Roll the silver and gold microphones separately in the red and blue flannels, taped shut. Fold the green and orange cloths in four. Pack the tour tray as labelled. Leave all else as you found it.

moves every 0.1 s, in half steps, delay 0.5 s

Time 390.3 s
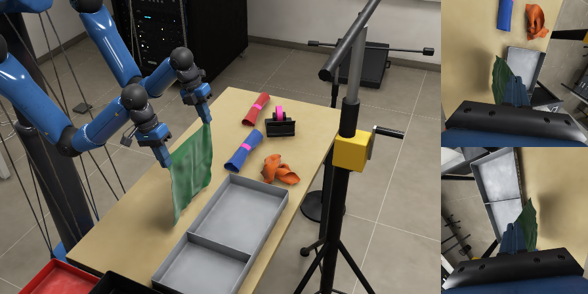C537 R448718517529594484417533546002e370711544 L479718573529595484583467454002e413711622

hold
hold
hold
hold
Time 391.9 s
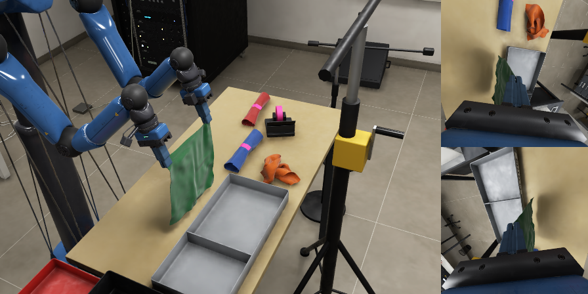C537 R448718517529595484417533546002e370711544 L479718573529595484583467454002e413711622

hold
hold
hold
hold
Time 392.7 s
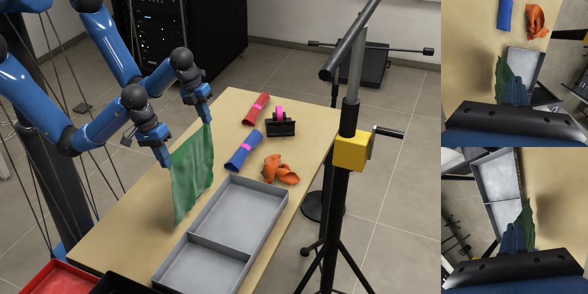C537 R448718517529594484417533546002e370711544 L479718573529595484583467454002e413711622

hold
hold
hold
hold
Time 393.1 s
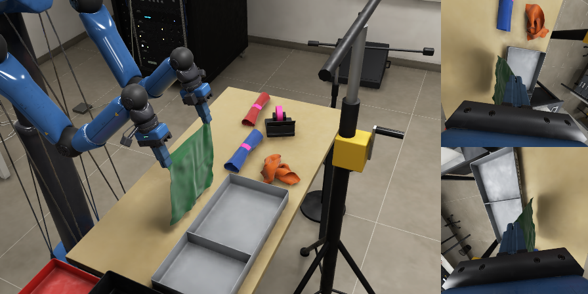C537 R448718517529594484417533546002e370711544 L479718573529595484583467454002e413711622

hold
hold
R507504496 L507504496501500502500
R516510492501500502500 L516510492
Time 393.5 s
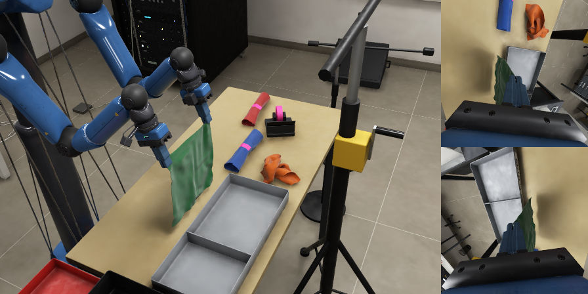C537 R448718517529594484417533546002e370711544 L479718573529595484583467454002e413711622

R521514487502500504500 L521514489501500502500
R521518487 L521516489502500504500
R516518492501500502500 L516518492
R509518496501500502500 L509518496501500502500
R498516501501500502500 L498516501
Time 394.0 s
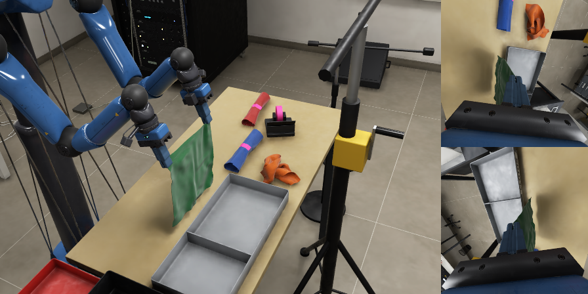C537 R449719516529595484417533546002e370711544 L480719572528595485583468454002e413711622

R487514506 L489512505
R480514510 L479512511501500502500
R476514514501500502500 L474514515
R471514517 L471516517
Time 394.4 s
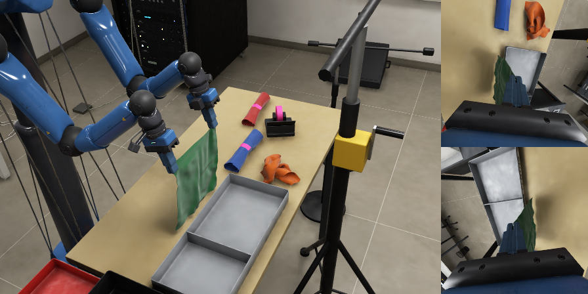C537 R453722514526595485417530546002e373709542 L484722570526595486583470454002e416709621

R469516518 L471518517501500502500
R469520518501500502500 L469520518
R468522516502500504500 L466522517501500502500
R464524518 L464524518502500504500
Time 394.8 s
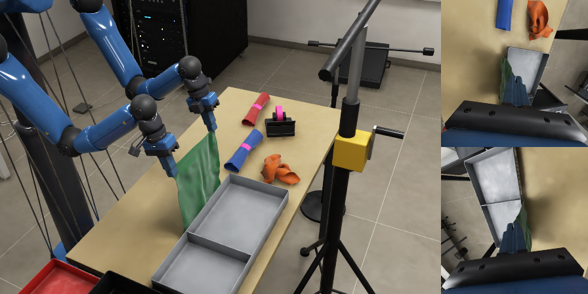C537 R452726515525596486416529546002e370710543 L483726570525596486584471454002e414711622

R463526521501500502500 L465526520
R463528521502500504500 L463528521502500504500
R462530522 L460528522
R460530522502500504500 L460530522504500503500
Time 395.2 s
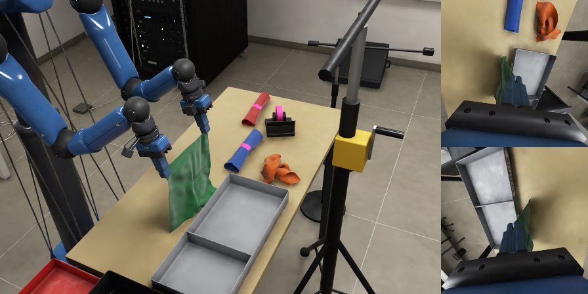C537 R445730519524596486416528547002e364714546 L476730575524596487584473453002e408714626

R458530523502500504500 L458532523504500503500
R458532523502500504500 L456534524502500504500
R456534524503500505500 L456534524503500505500
R456534524 L458532523503502505500
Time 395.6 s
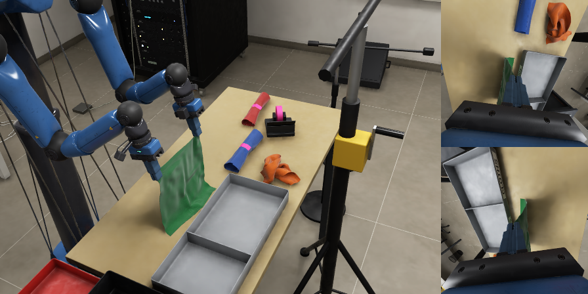C537 R438735522522597487416526547002e356718548 L469735578522597488585475453002e401718631

R458534523504498503500 L458532523503502505500
R458532523504498504500 L458532523502500504500
R459530521503500505500 L458530523502500504500
R459530521 L460530522502500504500
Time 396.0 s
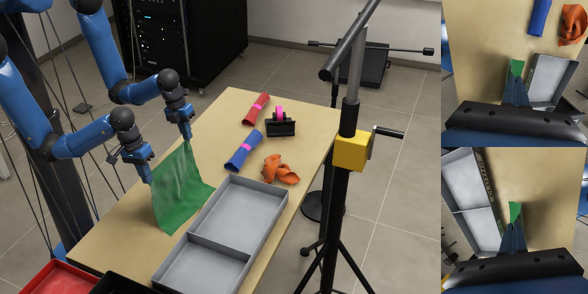C537 R428743528519597489415522547002e347721552 L458743584520597490585478453002e393721638

R460530522502500504500 L462530522502500504500
R460528522503500505500 L462528522503500505500
R462528522503500505500 L462528522503500505500
R463528521503500505500 L462530522503500505500
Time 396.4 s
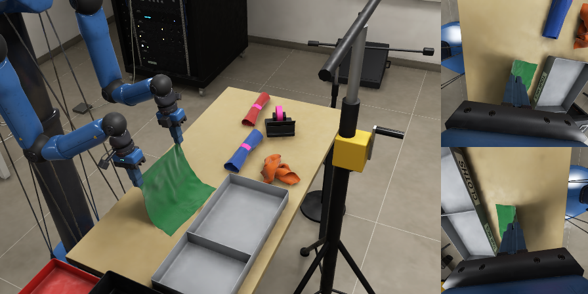C537 R418751534516598491414519547002e336723554 L449751589516598491586482452002e385723645

R463528521503500505500 L462530522503500505500
R467526519 L467526519502500504500
R473522513502500504500 L473520513502500504500
R486512507 L486510507
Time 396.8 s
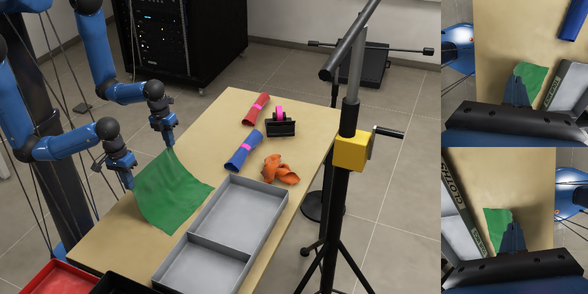C537 R411757538514599492414516548002e327723556 L441757594514599492586484452002e378723651

hold
hold
hold
hold
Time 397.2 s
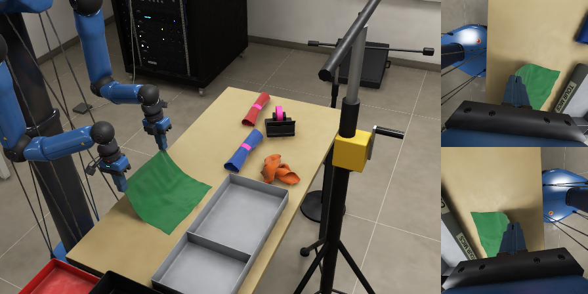C537 R402764543510599494413512548002e318723558 L432764599510599495587489452002e371723657

R498498501
hold
hold
hold
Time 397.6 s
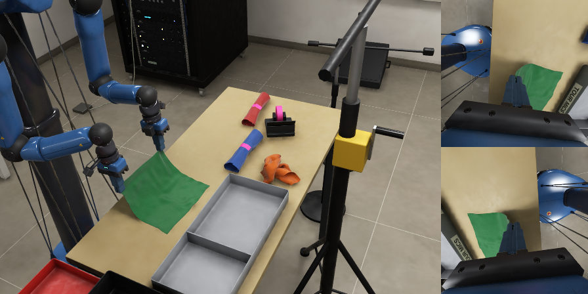C537 R400765544509599495413510548002e317723558 L430765600509599495587490452002e370723659

R510498493 L511498495
R519496488501502502500 L522496487501502502500
R526496485503502505500 L531496482503502505500
R533498481503502505500 L537498479504502504500
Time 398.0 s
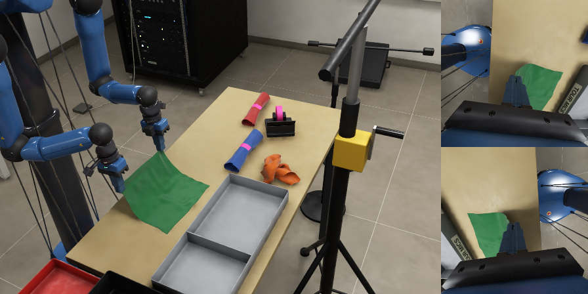C537 R400765544509599495413510548002e317723558 L430765600509599495587490452002e370723659

R537500479503502505500 L540500478504504504500
R535504480505502506500 L540504478504504507500
R535506480506502508500 L540506478504502507500
R537508479504502509500 L540508478504502507500
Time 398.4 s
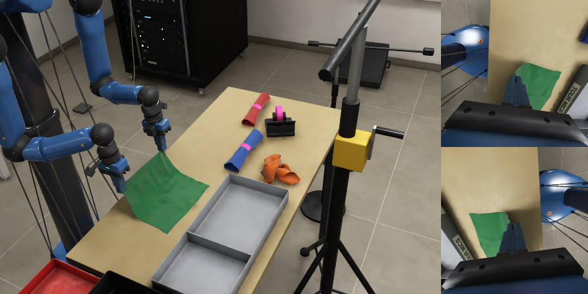C537 R401765543509599495413510548002e319723558 L432765599509600495587490452002e372723656

R534512478504502507500 L538512477504502509500
R532516479504502507500 L536516478506502508500
R530520480504502507500 L534518478505502506500
R530522480504502509500 L534522478504502507500
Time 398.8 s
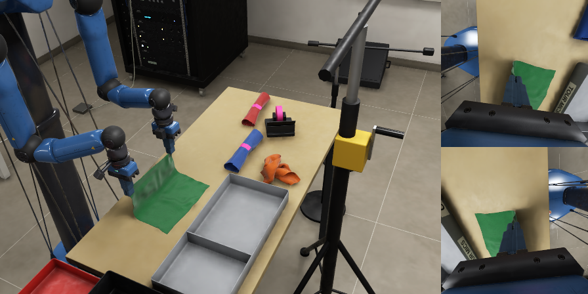C537 R409765538504600498414504550002e330723556 L441765593503600498586496449002e382723648

R529522481505502506500 L532524479504500507500
R528524484505502506500 L530524480505500506500
R528528484504502507500 L529526481505502506500
R527528482504500507500 L528528484504502507500
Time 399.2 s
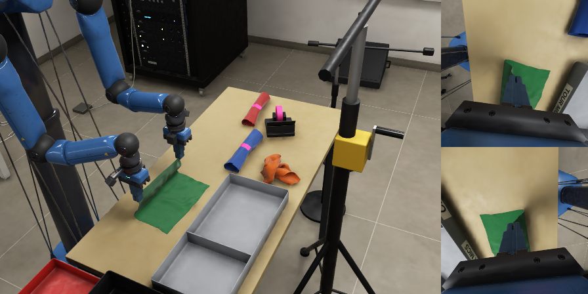C537 R417768534497600501414497552002e342722552 L450768588497600502585504448002e392722639

R525528483504500507500 L528530484504502507500
R524530486503502505500 L527532482503500505500
R522530487504502504500 L524530486503500505500
R519528488504500504500 L521528487503502505500
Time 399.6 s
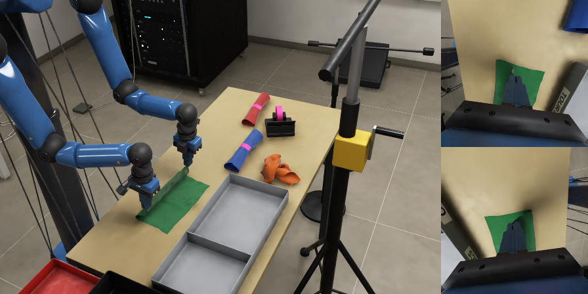C537 R423773530492600505415491553002e352719549 L456773584492600505585509448002e401718632

R515526490503500505500 L517524489504500504500
R513526491503500505500 L515524490504500503500
R513524491502500504500 L513524491502500504500
R512520492502500504500 L513522494502500504500
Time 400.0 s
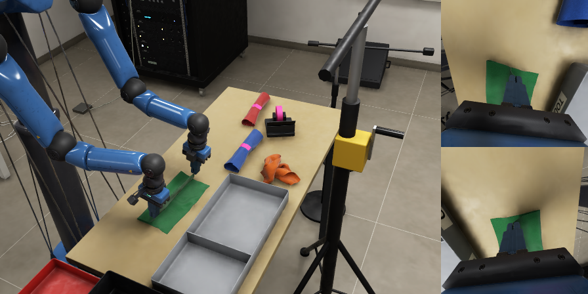C537 R429780526486599508417484553002e362715545 L463780580486599509583516447002e410714625

R511516495 L511516495502500504500
R507512496501500502500 L507512496
R502506499
hold
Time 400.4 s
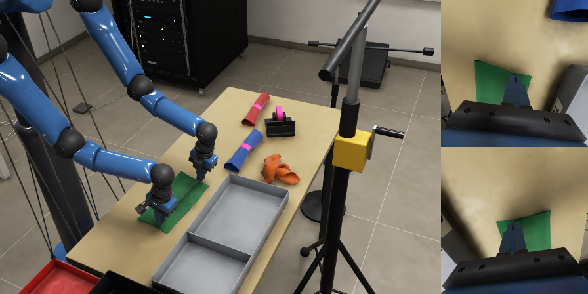C537 R433786524482598511418479553002e370710542 L467786577483598511582521447002e418708619

hold
L498500501
hold
hold
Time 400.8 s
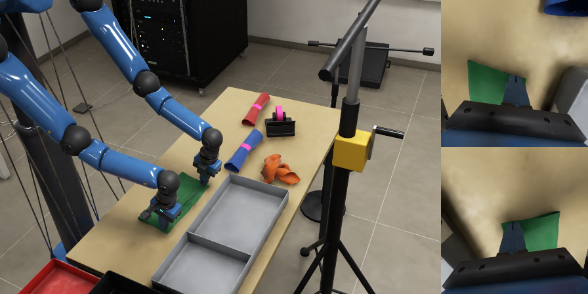C537 R435791522480597512418476552002e376706539 L470791576480597513582524448002e424701614

R500500500500500500510 L500498500501500502510
R500500500500500500506 L500498500501500502507
hold
hold
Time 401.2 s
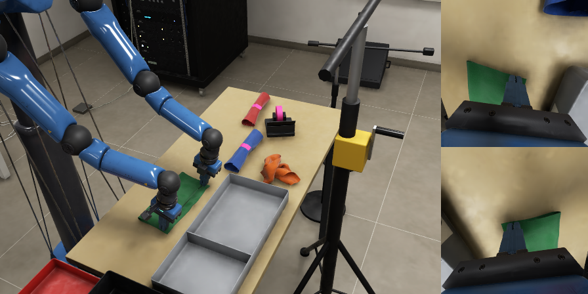C537 R435791522480597512418476552002e377706539 L470791576480597513582524448002e424701614

hold
hold
R500498500500500500508 L500500500500500500506
hold
